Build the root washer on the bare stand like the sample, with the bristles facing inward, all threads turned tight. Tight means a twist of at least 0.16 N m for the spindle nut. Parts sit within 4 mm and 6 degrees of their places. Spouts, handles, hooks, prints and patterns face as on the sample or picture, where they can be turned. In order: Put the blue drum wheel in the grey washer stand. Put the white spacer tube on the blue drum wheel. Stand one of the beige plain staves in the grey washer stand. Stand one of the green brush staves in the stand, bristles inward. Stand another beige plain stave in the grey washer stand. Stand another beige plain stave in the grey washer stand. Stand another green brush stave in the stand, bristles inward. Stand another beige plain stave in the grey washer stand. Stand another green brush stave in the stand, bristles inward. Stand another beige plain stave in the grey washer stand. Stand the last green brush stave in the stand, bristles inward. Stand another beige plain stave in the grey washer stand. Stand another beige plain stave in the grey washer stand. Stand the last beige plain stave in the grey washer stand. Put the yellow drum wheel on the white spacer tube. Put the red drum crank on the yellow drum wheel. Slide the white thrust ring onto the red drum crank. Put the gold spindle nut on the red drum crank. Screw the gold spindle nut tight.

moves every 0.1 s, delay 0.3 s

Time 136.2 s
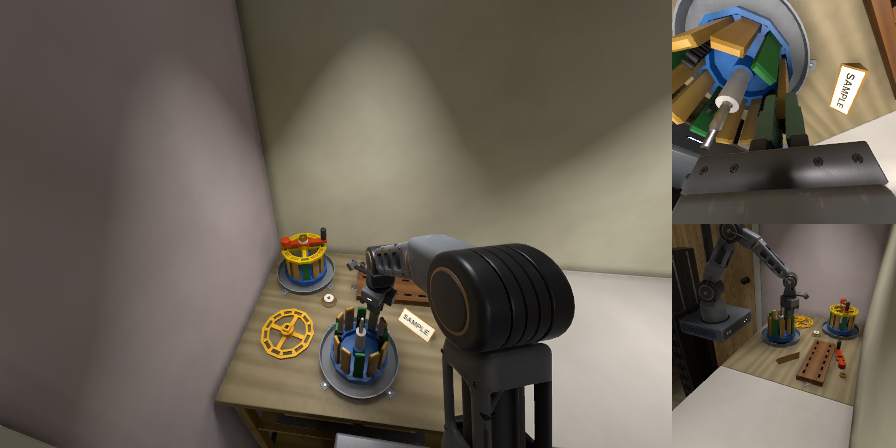C536 R530651353500600500561500579008e540548287

R500501501
R500502501499500500500
R500506501
R500511500499501499500
R500515500
R500515500
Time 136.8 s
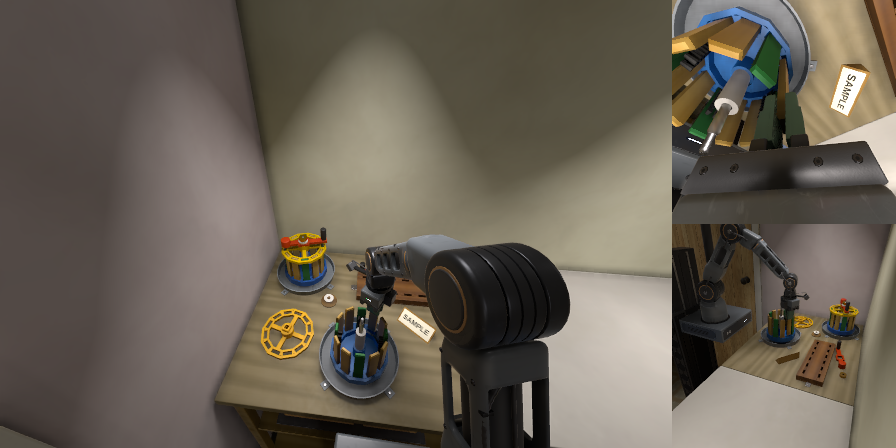C536 R530652353500600500561500579008e539549288

R501512500
R501508500
hold
R500501500
hold
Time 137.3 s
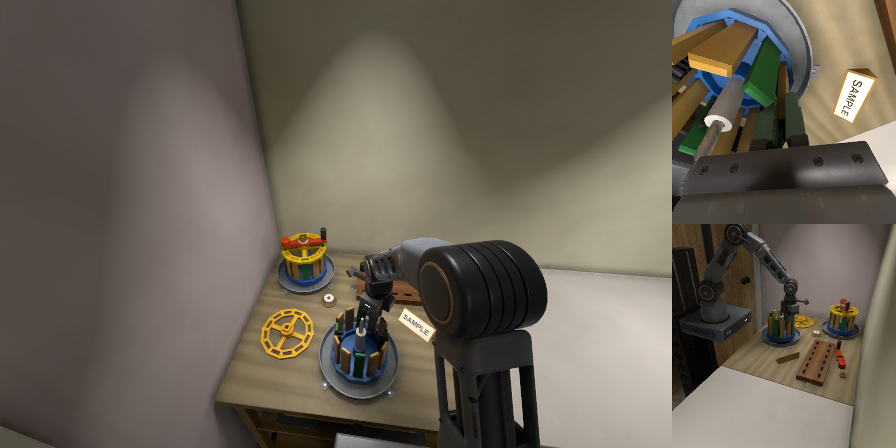C536 R530659353501600499562500579008e539551291

hold
R500500500500498500500
R499500501500497500500
R498500501500497500500
R499500501500498500511
R499500501
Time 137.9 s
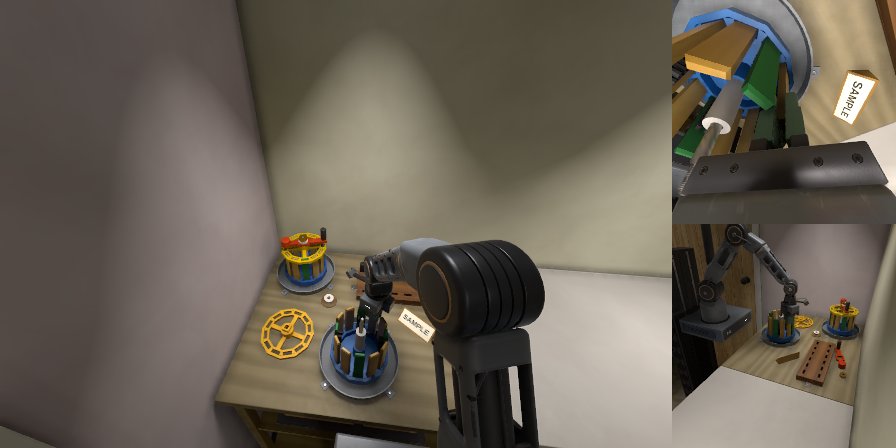C536 R530659353501600499560500580008e539552292

hold
hold
hold
hold
hold
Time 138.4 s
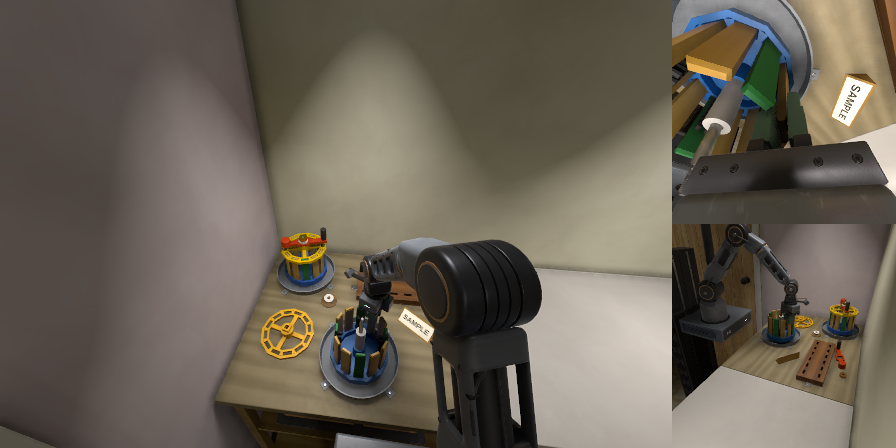C536 R529659354501600499558500581016e538552292

hold
R501494500
R500486500500499500525
R499476500500498500500
R497469500500496500500
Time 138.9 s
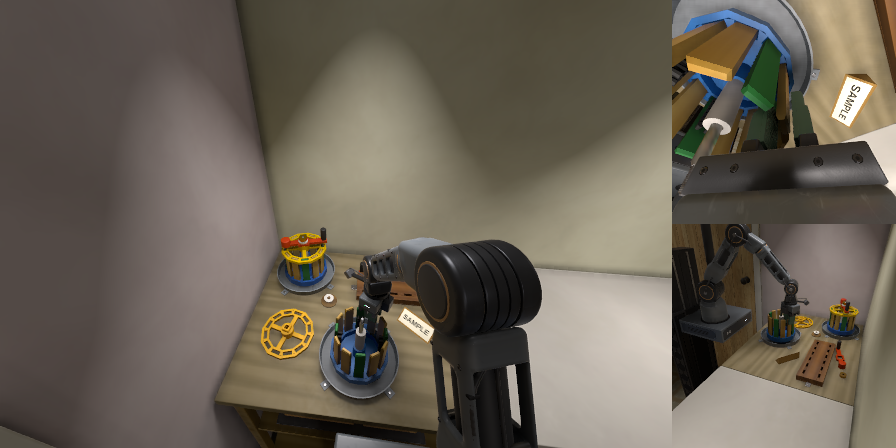C536 R529659354501600499558500581019e538552292

R493468500500493500500
R487473501500489500500
R481484501500485500500
R477493501500482500500
R475498502500481500500
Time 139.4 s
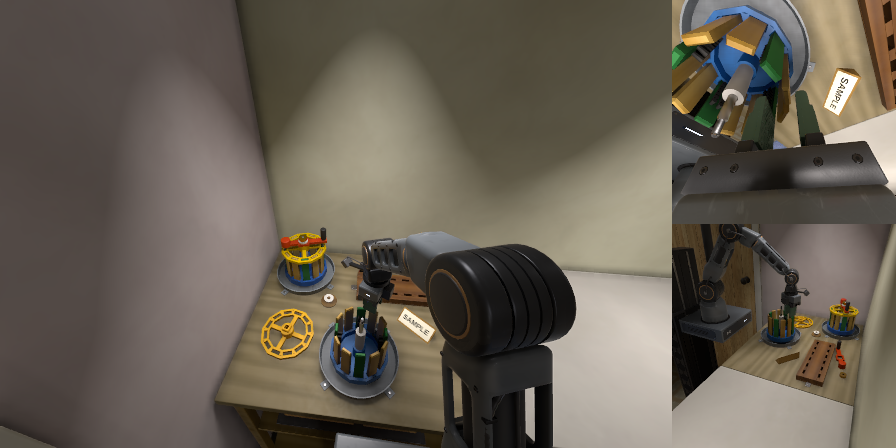C536 R527646354501600499552500586032e539548286

R474500502500480500500
R474500502500480500500
R474501501500480501500
R474501502500481501500
R474503502500481500500
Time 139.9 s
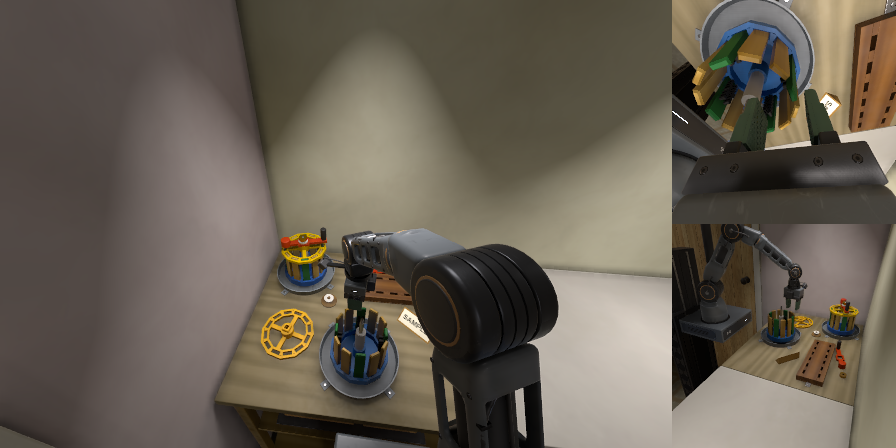C536 R514643355502600500521500598044e535548285

R474506502500480500500
R474510501500480500500
R474514501500481501500
R474517501500480501500
R474518502500480500500
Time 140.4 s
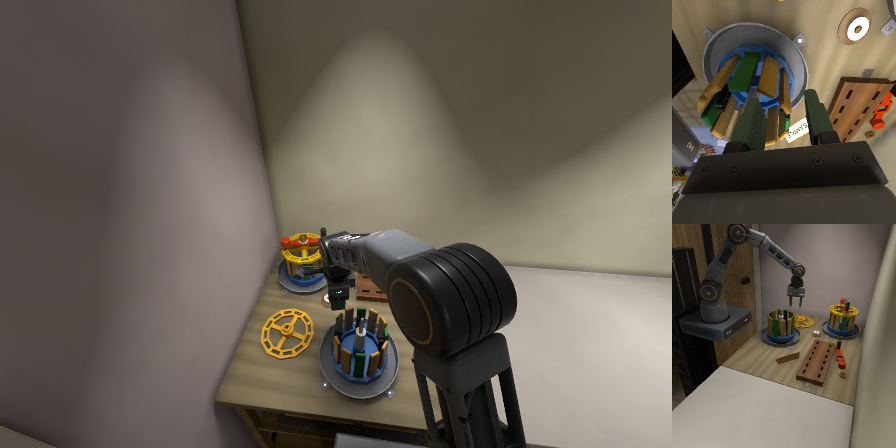C536 R501645356501600500485500599044e529551288

R474519502500481500500
R474519502500481501500
R474519501500480501500
R475519501500480500500
R474519501500480500500
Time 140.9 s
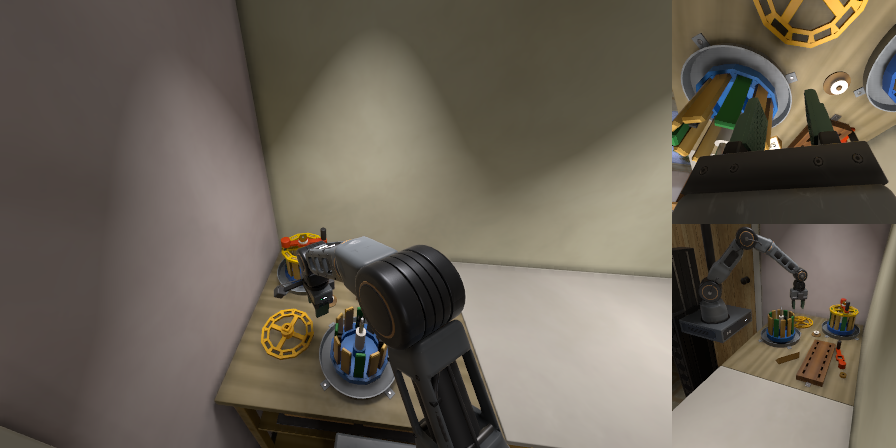C536 R487654356501600500451501587044e522557293

R474519502500480501500
R474519502500481501500
R475519502500481500500
R475519501500481500500
R479518501500484501500
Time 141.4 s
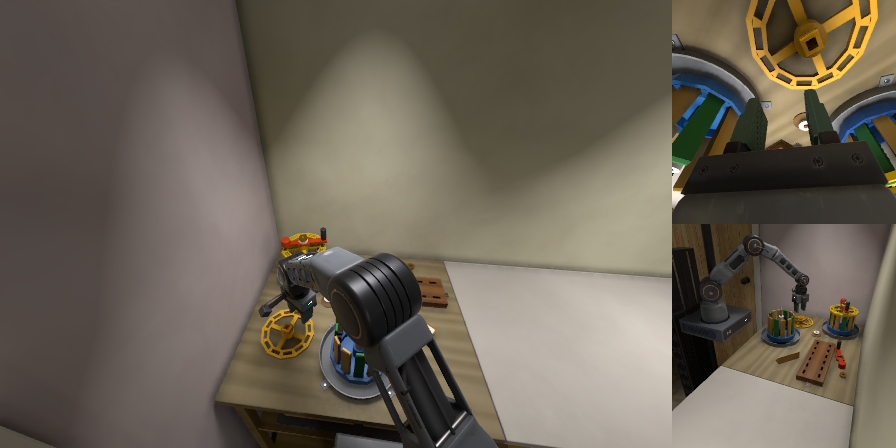C536 R474664357500600500423500564044e513565299

R483516501501487501500
R489513501501491500500
R493509500500495500500
hold
hold
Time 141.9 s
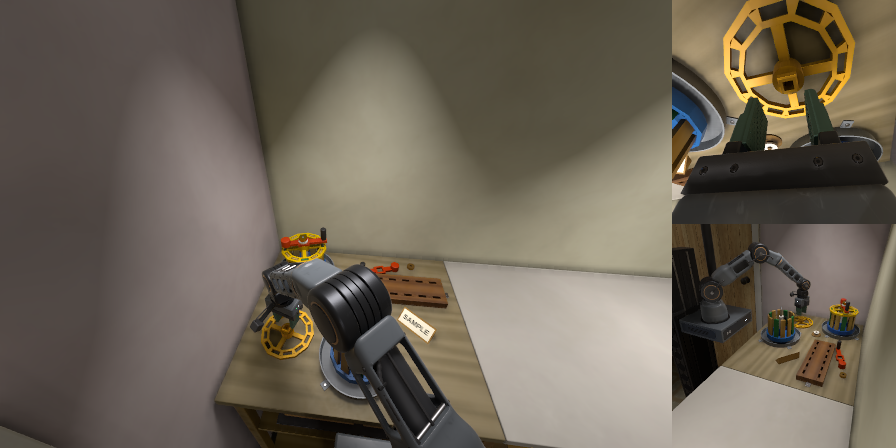C536 R462673358500600500408500539044e505575302

hold
hold
R500504500
R500509500
R500515500
R501519500500500500460
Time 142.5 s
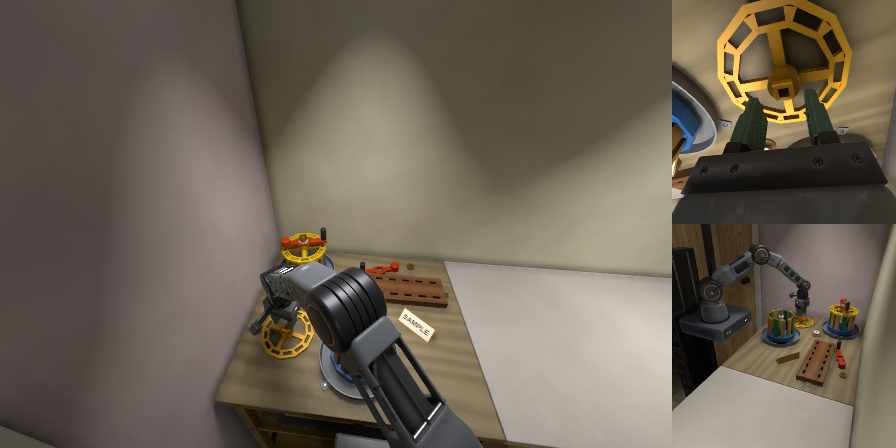C536 R461675358500600500407500537044e504577303

R501518500500500500460
R500512500500500500460
R500506500
R500502500500500500462
hold
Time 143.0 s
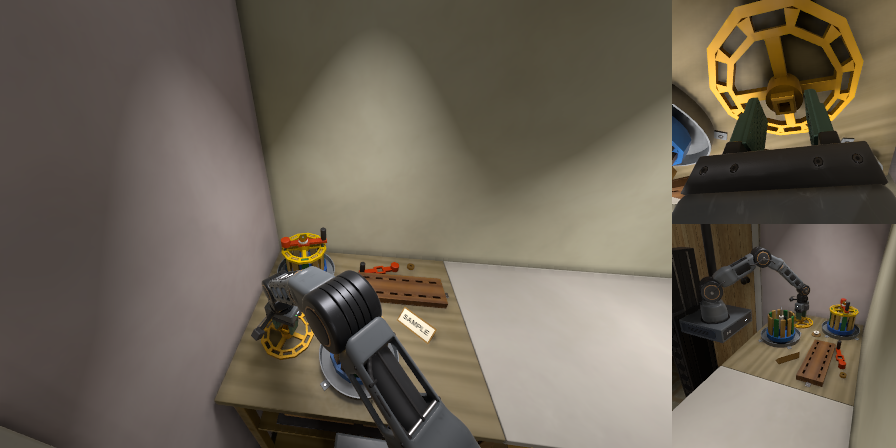C536 R461682358500600500407500537044e503581304

hold
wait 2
R501495499
R502488499
R505476498
R509466497500499500500
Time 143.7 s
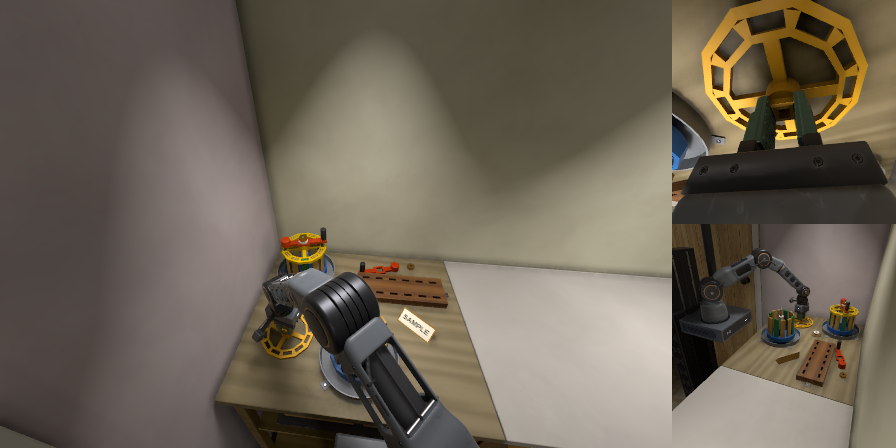C536 R461684358500600500407500537024e502582305

R513457496500498500500
R515451495500498500500
R517448495500498500500
R518447494500498500500
R518447494500497500500
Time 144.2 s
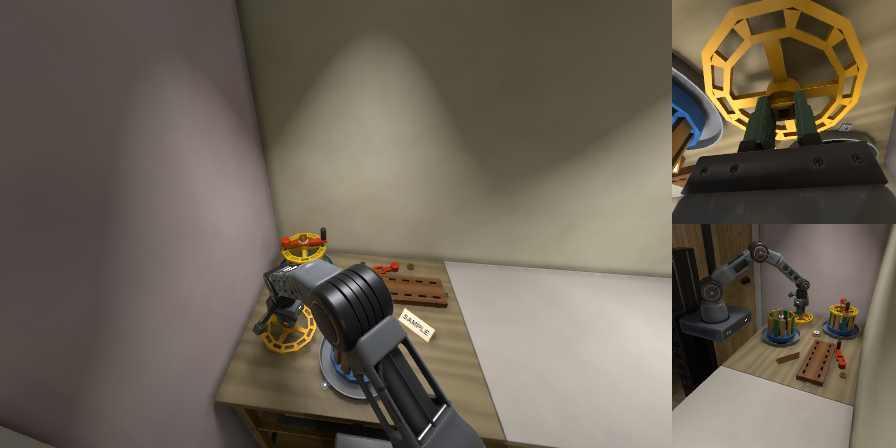C536 R465671357500600500406500535024e507572301

R519448494500497500500
R522453493500497499500
R526459492499497499500
R533470489499496500500
R540480487500495500500
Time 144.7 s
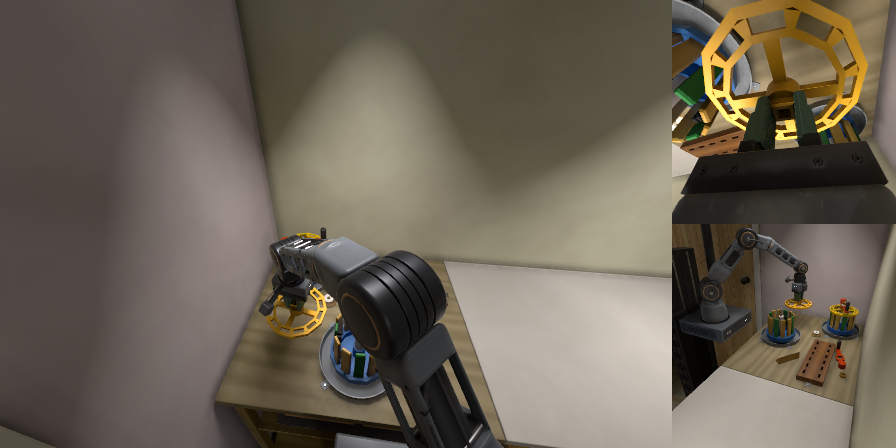C536 R474643354500600501405499531024e517556290

R547490485500494500500
R551496483500493499500
R552500483500493499500
R550501484500494500500
R543503486500495500500
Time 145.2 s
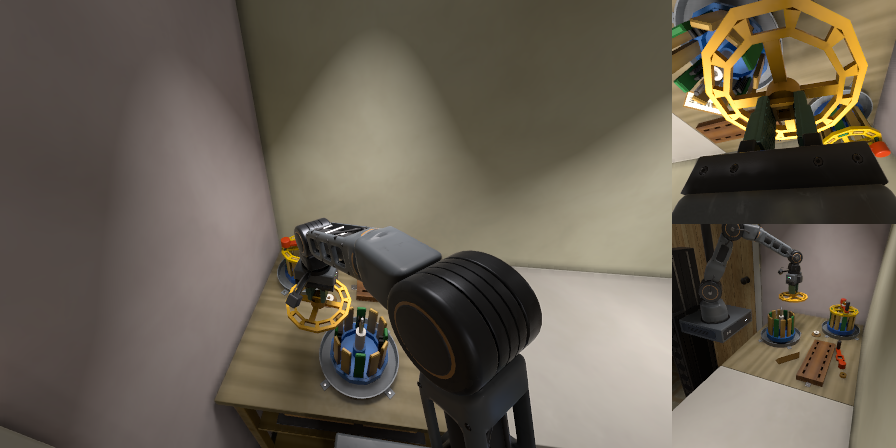C536 R492629348500600501403500523024e530546279

R534505489500496499500
R521505493500497499500
R511505497
hold
R502501500
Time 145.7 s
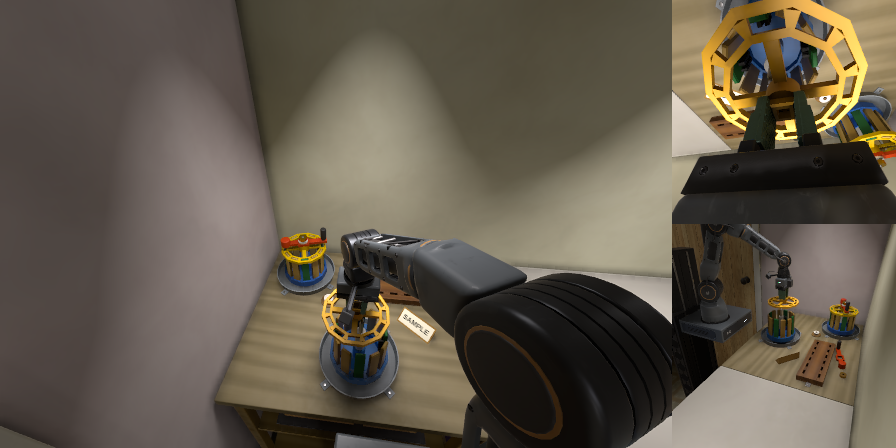C536 R516630340500600501401500513024e539541268

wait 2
R500500500
R499501500499499500500
R499505499
R500509500
R500514500
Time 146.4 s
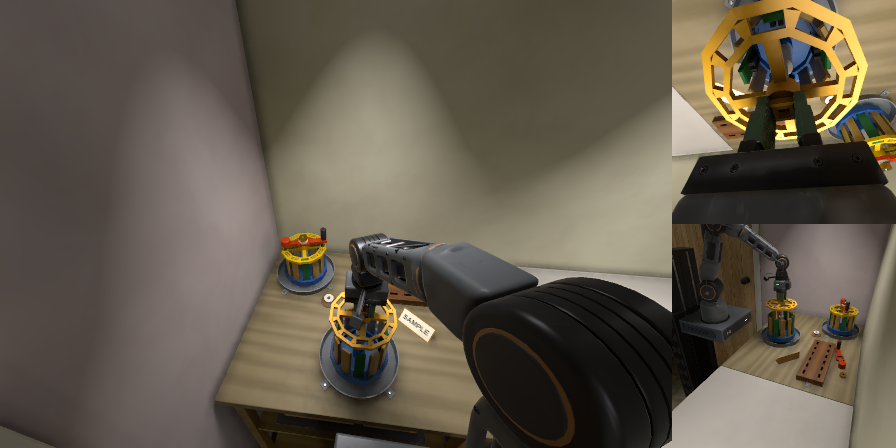C536 R519632339500600501401500512024e540541267

R500516500
R500518500
R500518500
R500518500
R500516500
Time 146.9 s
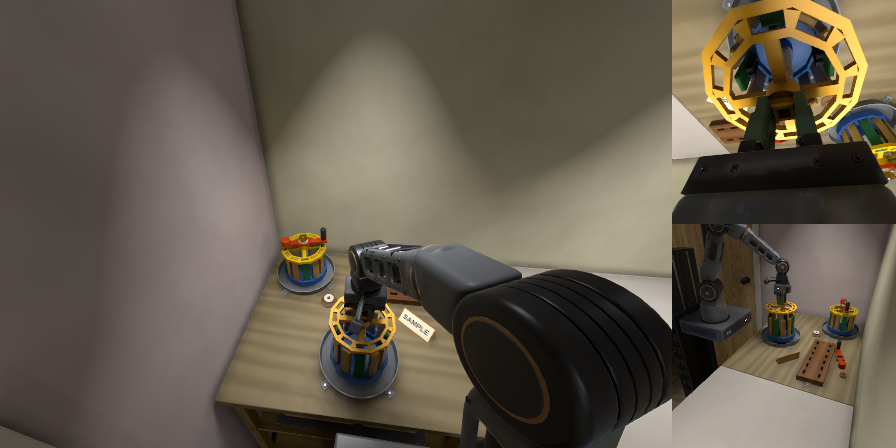C536 R518638339500600500401500511024e539542270

R500514499
R500511500
R501508500
R500505500
hold
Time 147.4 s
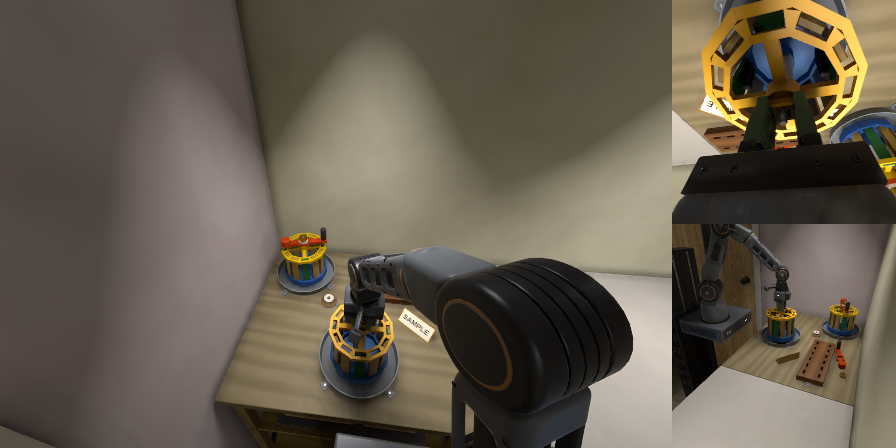C536 R518646339500600500401500511024e538544275

hold
R500500500
hold
hold
hold
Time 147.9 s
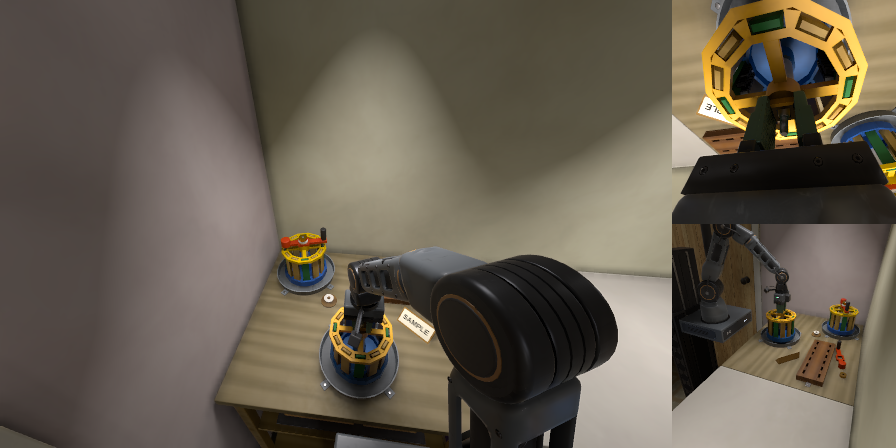C536 R518649339500600500401500511024e537544277

hold
hold
hold
hold
hold
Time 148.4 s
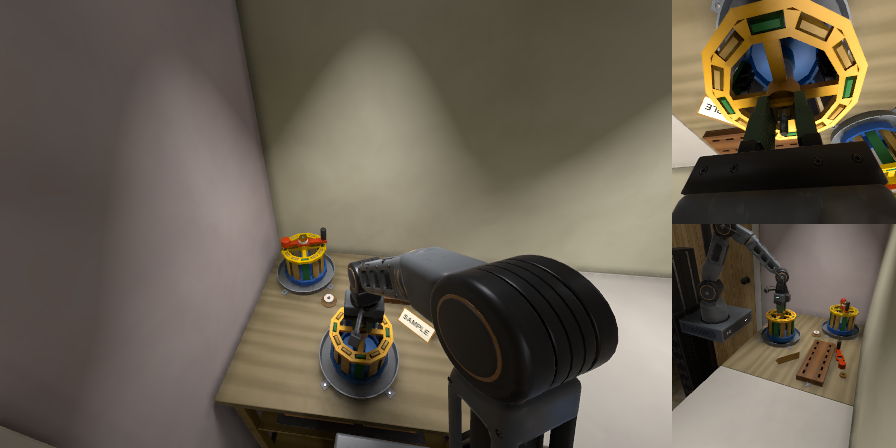C536 R519649339500600500401500511024e537544277

hold
hold
hold
hold
R500501500500499500514
hold
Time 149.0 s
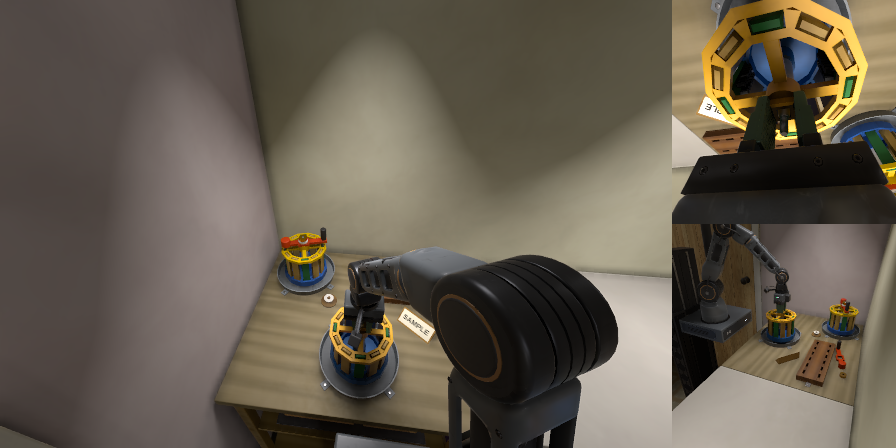C536 R519649339500600500401500511024e537544277

hold
hold
hold
R500500500
hold
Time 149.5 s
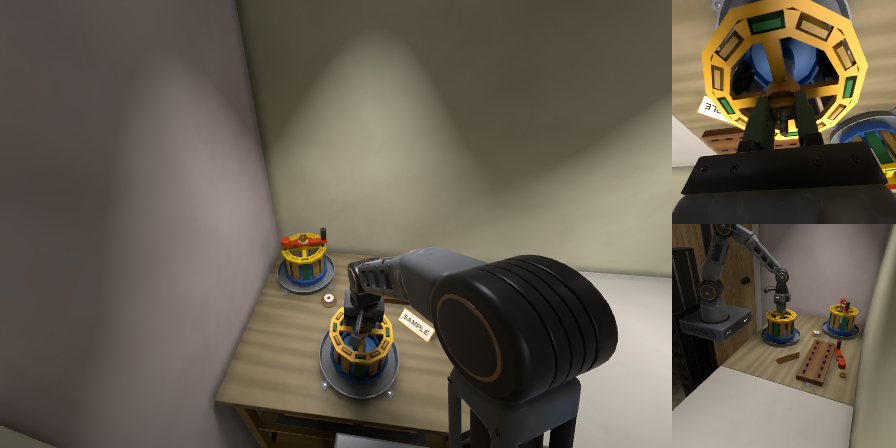C536 R518649339501600500401501510026e537544277

hold
R500494500
R500488502
R501481508501500500500
R502480516502500500500
R504483528503501500500
R505489538504501499500
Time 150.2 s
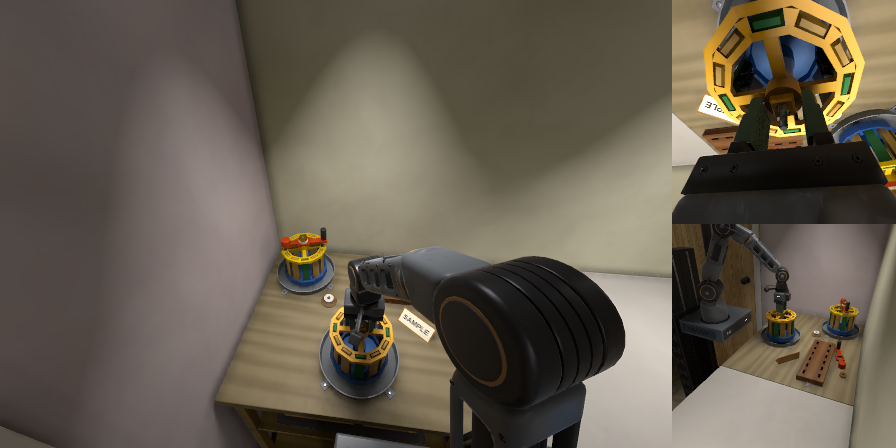C536 R518647339500600500401500510038e538544276

R505499548506500499500
R506509552507500499500
R506516553507500499500
R506520553507500499500
R506522554508500500500
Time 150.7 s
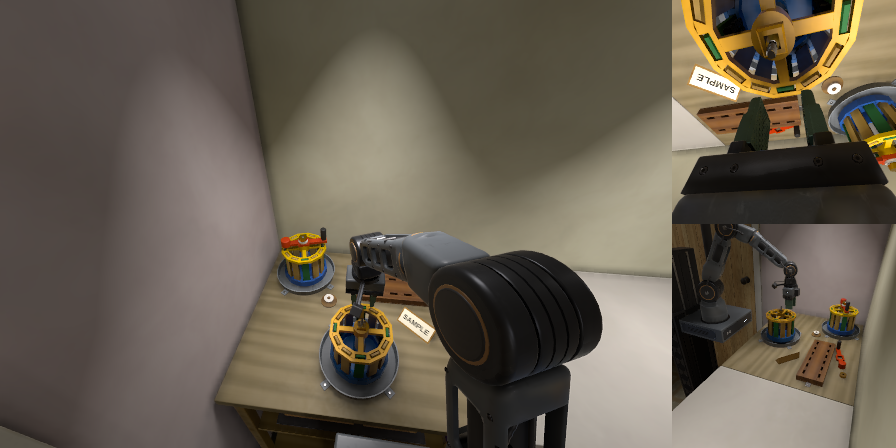C536 R520640352501600505401501511038e537546281

R506523554508500500500
R506523553508500499500
R506523552507500499500
R506523553507500499500
R506523553508500500500
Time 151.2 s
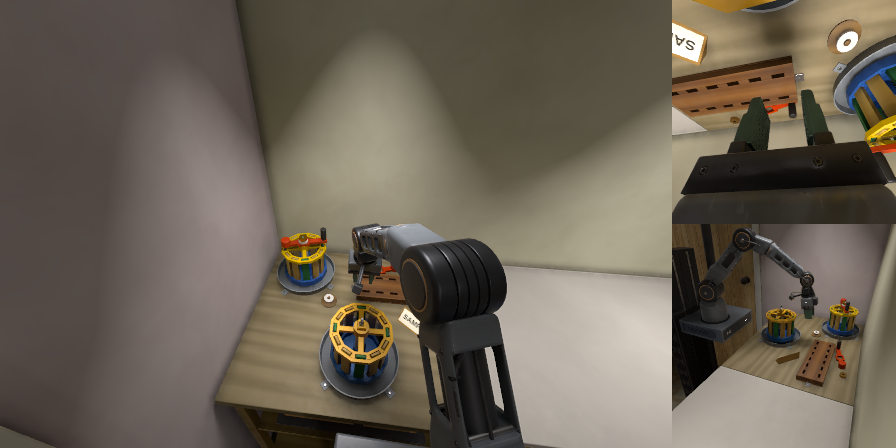C536 R524650383502598518401500511038e536559301

R505523552508500500500
R505523550507500499500
R505522544506500499500
R504519535505500500500
R503514523504500500500
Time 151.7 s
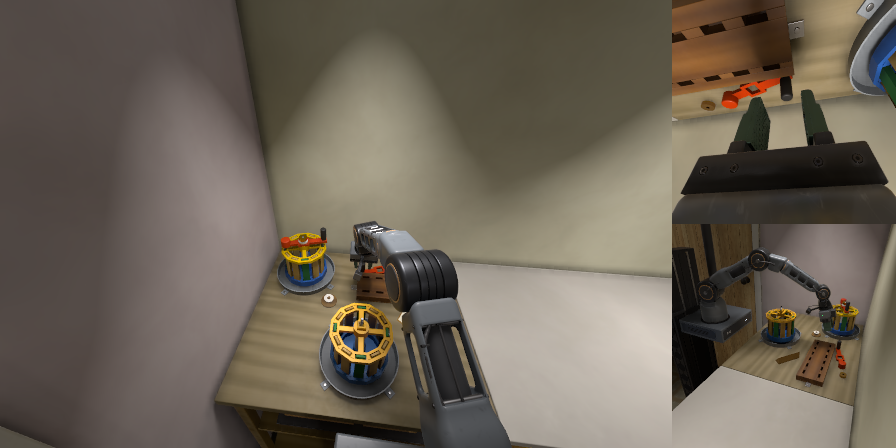C536 R527662410503595530401500511038e536580318

R501510513
R500505506502500500500
hold
hold
hold
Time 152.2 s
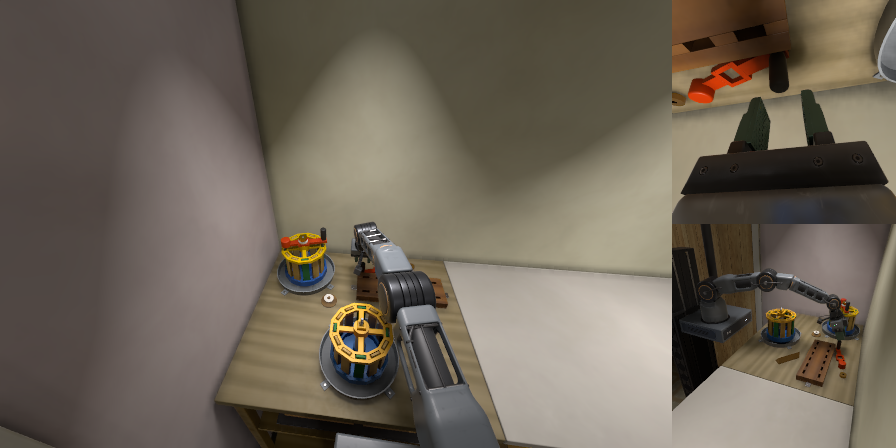C536 R529670425504593536401500511038e536602326

hold
hold
R499500501
hold
hold
hold
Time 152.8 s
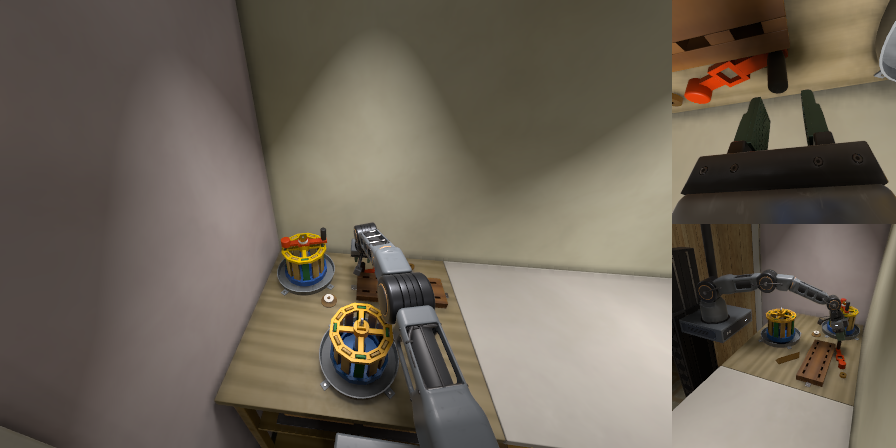C536 R529671426504593537401500512038e536602326

R501505499
R502511499500501499500
R502520500
R501525500
R501524500
R501517500
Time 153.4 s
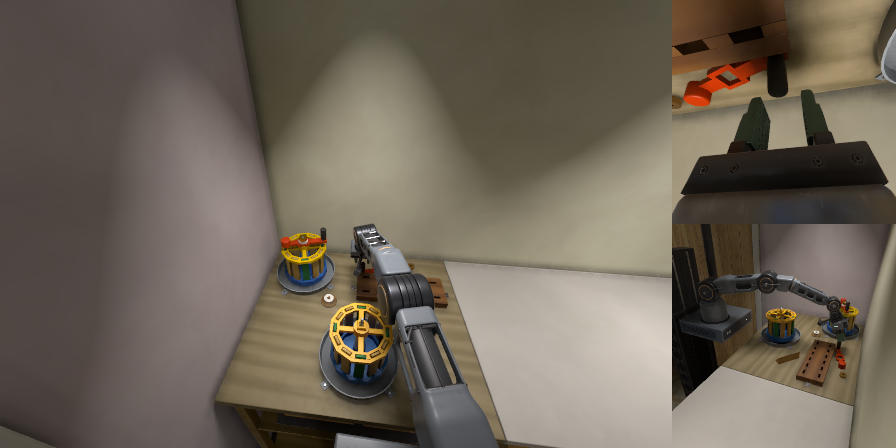C536 R529673426505593537401501512038e536603327

R500509500
hold
hold
R500500500500500500462
hold
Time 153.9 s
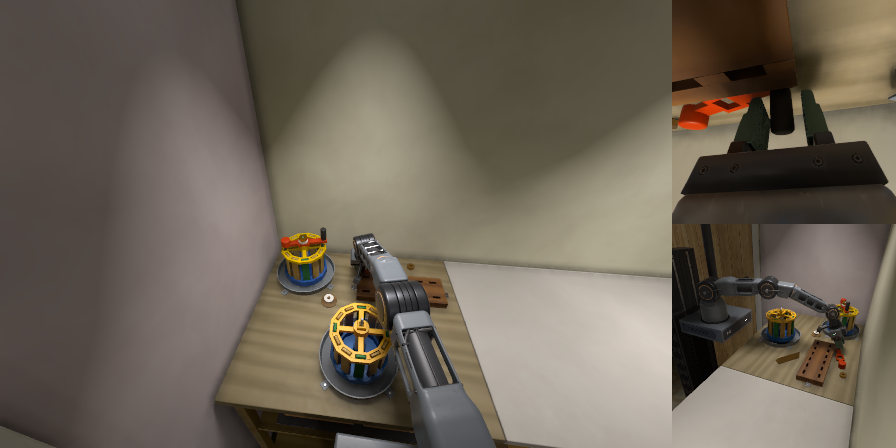C536 R529683426505593537401501512038e536610327

hold
hold
hold
hold
hold
hold
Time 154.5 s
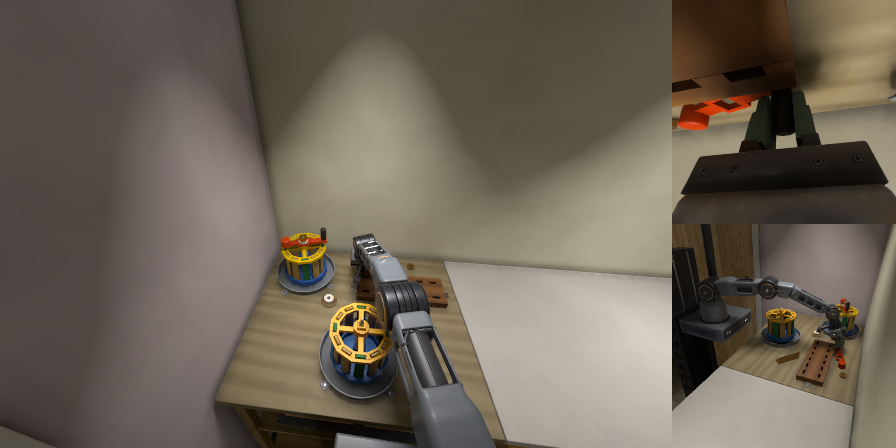C536 R529683426505593537401501512022e536610328

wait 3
R500495500
R500489500
R500480500
R500475500
R500477500
R500484499
R500492500
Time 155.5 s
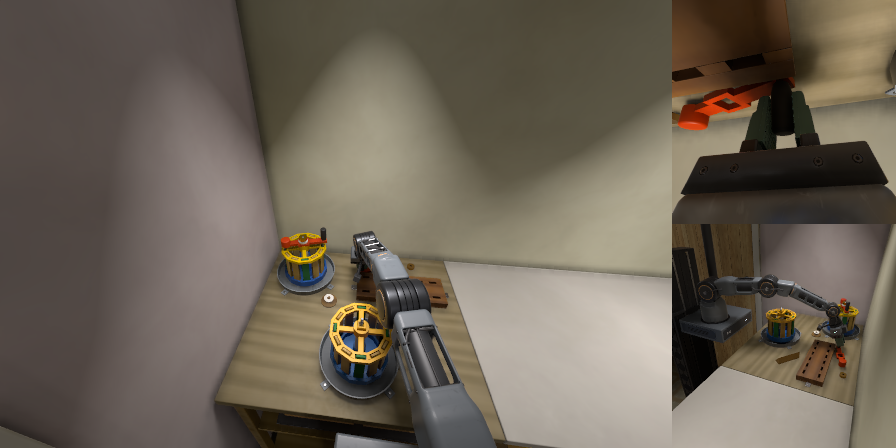C536 R529679426505593537401501512021e536607327

hold
hold
hold
R501498497500498500500
R501495494500496500500
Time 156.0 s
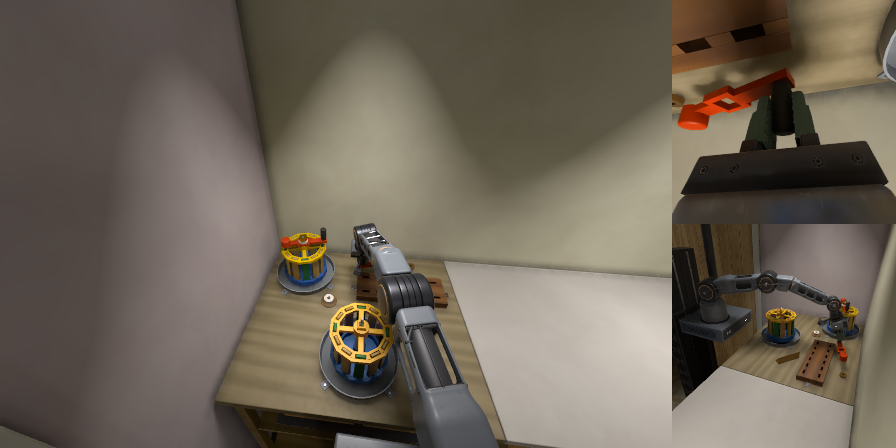C536 R529672426505593537401501512021e536603326

R501490491500491500500
R500487486500487499500
R501484482499484499500
R501482479499482500500
R502481479500480500500
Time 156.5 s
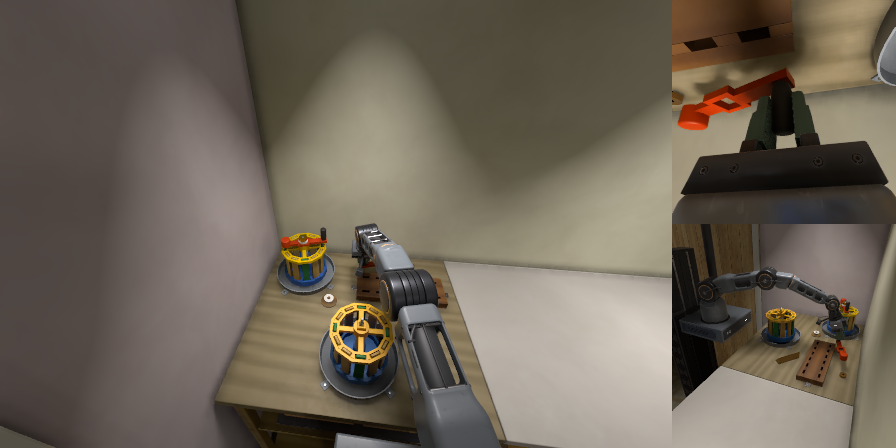C536 R529670424503593538400500506021e537597325

R502481479500480500500
R501481478500480500500
R501482478500480500500
R501482478500480499500
R501481479499480499500
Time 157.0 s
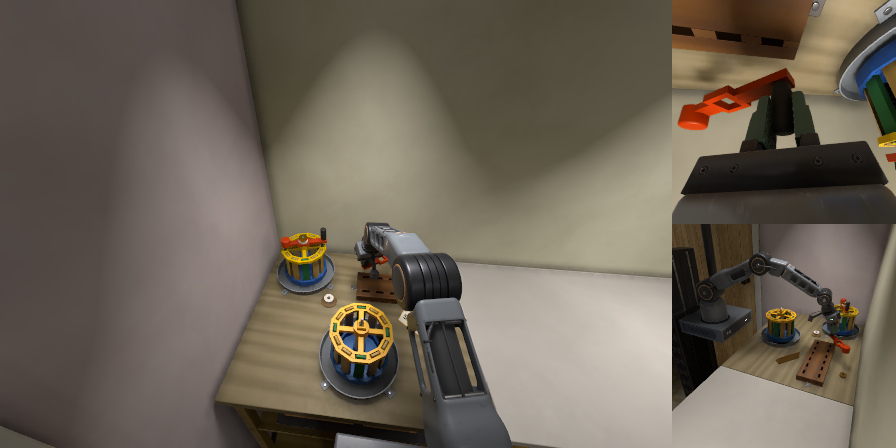C536 R530661414491593536404501473021e540580319

R501481479499480500500
R502481478500480500500
R502481477500480500500
R501481478500480500500
R501482479500480500500
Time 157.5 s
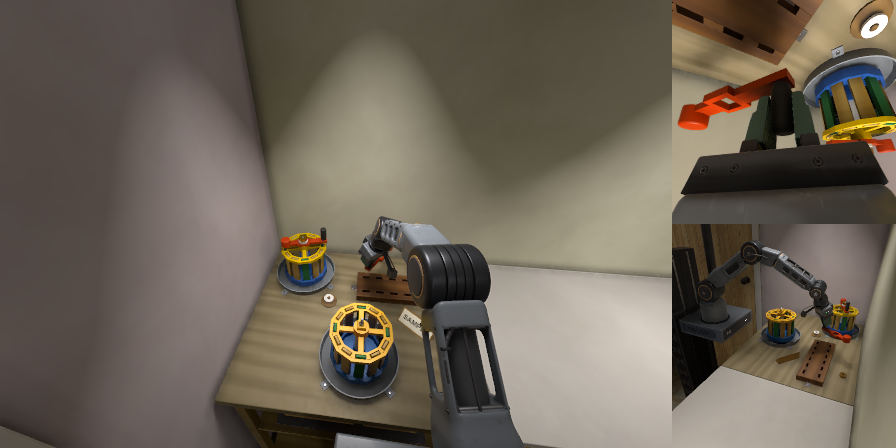C536 R530651403479593530419501441021e543568311

R502482478500480500500
R502481477500480500500
R502481478500480499500
R502482478500481499500
R502481478500481500500
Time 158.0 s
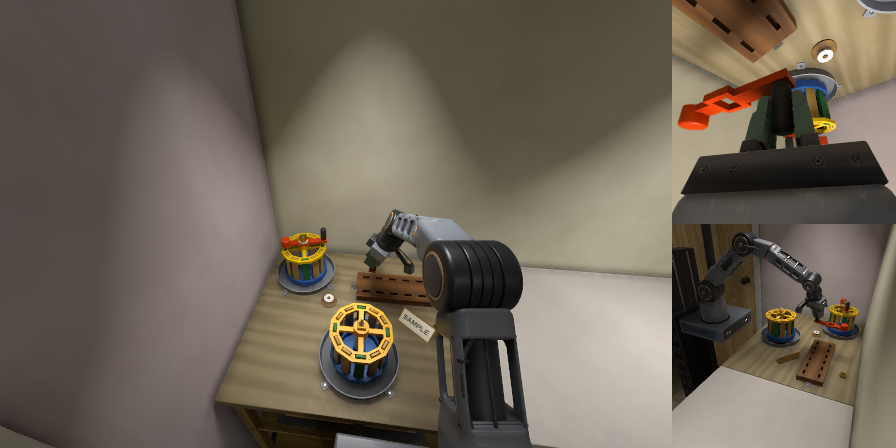C536 R531642391469593521446501416021e546560303

R502481477499480500500
R502482478499480500500
R502484478500480500500
R503486478500480500500
R503490477500480500500
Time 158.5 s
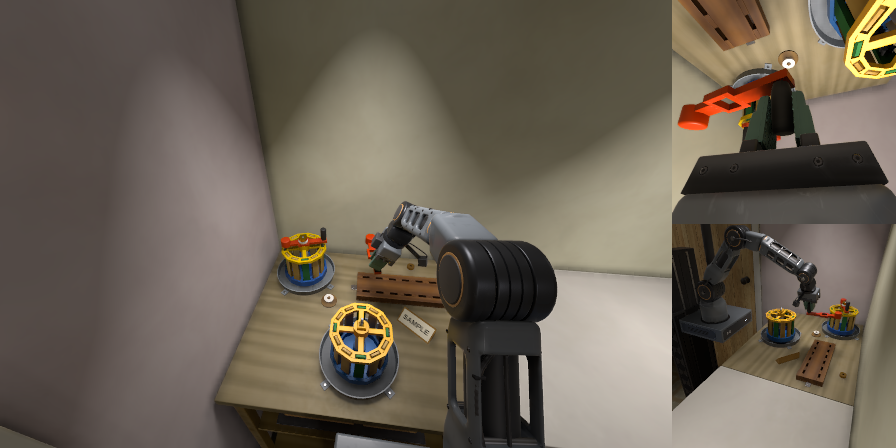C536 R532632379464593508479500402021e547554296

R502495478500481500500
R502498477500481500500
R503499477500480500500
R503499478500480500500
R503500478500481500500
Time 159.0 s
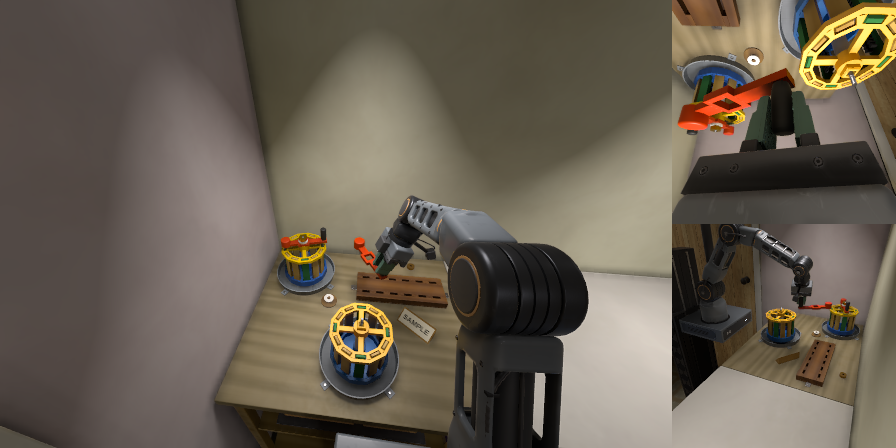C536 R533626367464593495515500401021e547550290

R503500478500481500500
R503499477500480500500
R503499478500480500500
R503500478500480500500
R504500477500480500500
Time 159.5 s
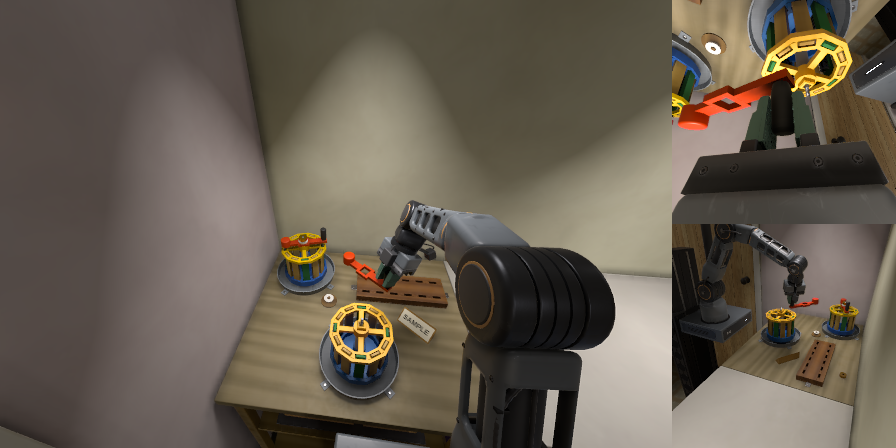C536 R534626355468593482549500413021e547547285

R504499477500481500500
R504500478500481500500
R503502479500481500500
R503508482499483500500
R503514486499486500500
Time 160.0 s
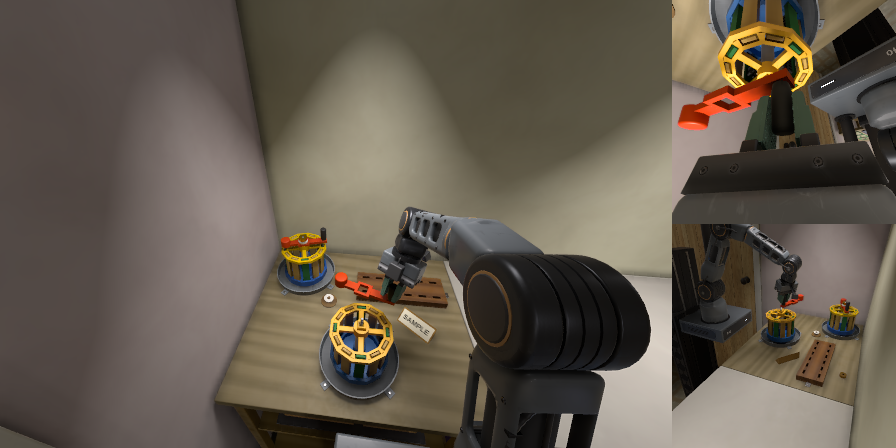C536 R536625343477593472577500436021e546545280

R502520491500490500500
R501522495500494500500
R500519497
R500513500
R500506500
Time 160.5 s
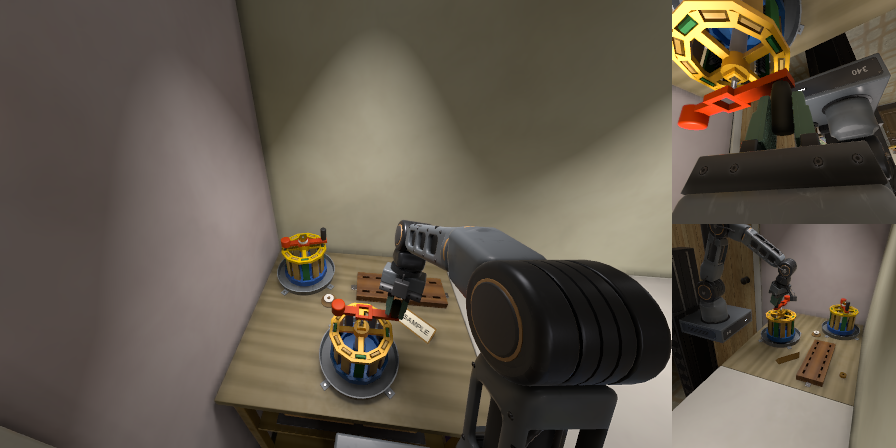C536 R538631335486593466592499460021e545544277

hold
R500500500
hold
R500500500500500501500
hold
hold
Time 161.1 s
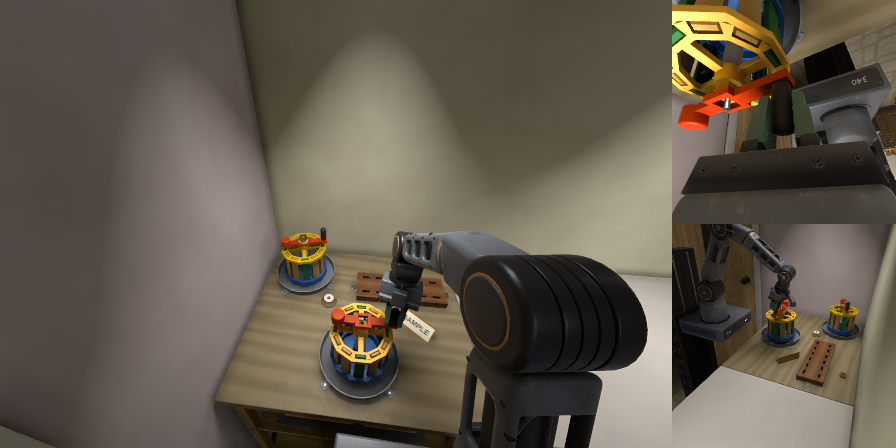C536 R538637334486593465592499462021e545545280

hold
R500501500501499500500
R500504500501499501500
R499506500
R500508500
R500508500
R500506500
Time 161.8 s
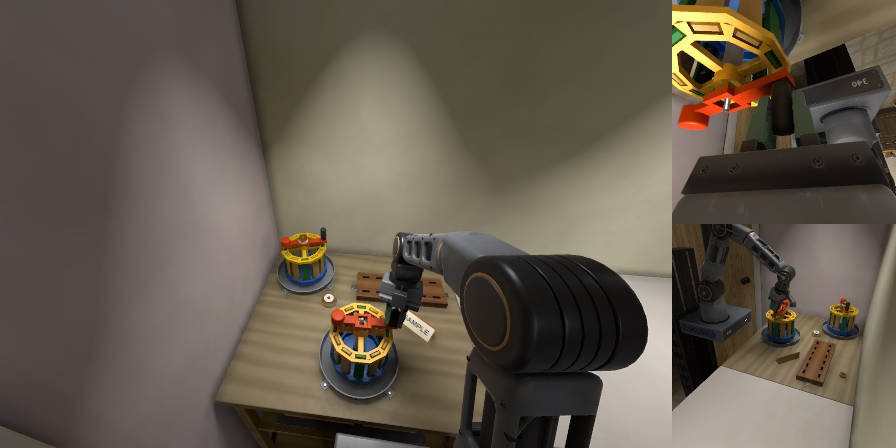C536 R538638334486593466593500463021e545545280

R500504500
hold
hold
hold
hold
